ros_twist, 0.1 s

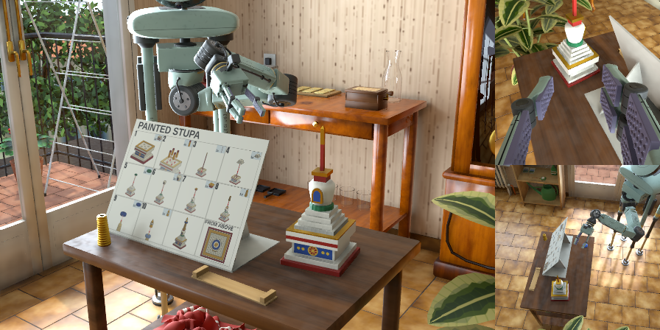R 850 112 291, 82 31 -48, 35 -94 0, 50. Base. Camera 2326 -136 606, -94 15 -29, 17 99 -2

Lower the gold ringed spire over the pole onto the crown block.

twist: {linear: {x: 0.047, y: -0.214, z: 0.062}, angular: {x: -0.06, y: 0.20, z: 0.20}}
gripper: {position: 0.046}
cmd_vel: {linear: {x: 0.000, y: 0.000}, angular: {z: 0.00}}
